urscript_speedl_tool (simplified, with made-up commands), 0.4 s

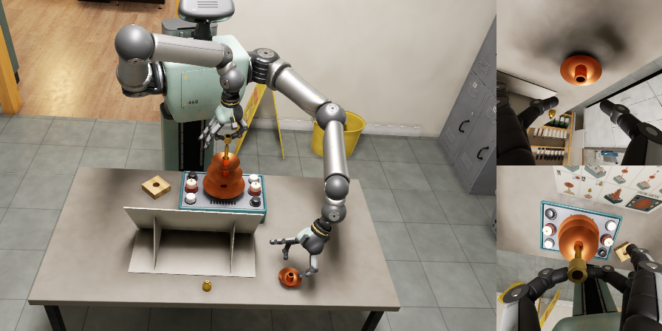R 15 926 1217, 0 100 1, -96 0 -29, 21, tips 0 -22 128, 23 77 145, 0 16 131, -23 86 142. L 257 1169 883, -43 86 -27, 53 0 -85, 61, tips 0 40 137, 23 -102 129, 0 -38 139, -23 -102 130. Base. Camera 1245, 6 65 76, 100 -9 0

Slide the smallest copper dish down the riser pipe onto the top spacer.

right: speedl(in_tool([-0.002, 0.000, 0.023, 0.00, 0.00, 0.00]), a=5)
right: rq_move(243)
right: set_thumb([0.000, 0.000, 0.000])
right: set_index([0.000, 0.000, 0.000])
right: set_middle([0.000, 0.000, 0.000])
right: set_ring([0.000, 0.000, 0.000])
left: speedl(in_tool([0.000, 0.000, 0.000, 0.00, 0.00, 0.00]), a=5)
left: rq_move(132)
left: set_thumb([0.000, 0.000, 0.000])
left: set_index([0.000, 0.000, 0.000])
left: set_middle([0.000, 0.000, 0.000])
left: set_ring([0.000, 0.000, 0.000])
set_base([0.000, 0.000, 0.000])
